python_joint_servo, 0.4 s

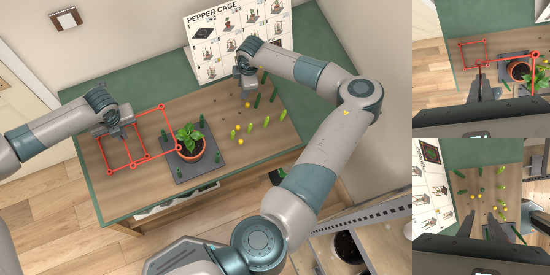R joints 73 73 -95 94 -96 69 -44, 525 -554 196, 0 1 -100, -91 42 1, 38. L joints 92 -1 -108 83 94 -72 74, 573 -117 273, 0 0 -100, -17 -99 0, 5. Torso joints 912. Base. Camera 114 -140 1428, 26 -16 -95, -54 -84 0
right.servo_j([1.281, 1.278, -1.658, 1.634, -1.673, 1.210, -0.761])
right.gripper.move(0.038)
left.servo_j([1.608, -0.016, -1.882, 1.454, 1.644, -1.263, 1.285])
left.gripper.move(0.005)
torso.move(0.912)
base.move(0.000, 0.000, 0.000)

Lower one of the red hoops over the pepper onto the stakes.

right.servo_j([1.244, 1.156, -1.630, 1.227, -1.576, 1.183, -1.061])
left.servo_j([1.599, -0.223, -1.864, 1.331, 1.669, -1.283, 1.360])
left.gripper.move(0.000)
torso.move(0.910)
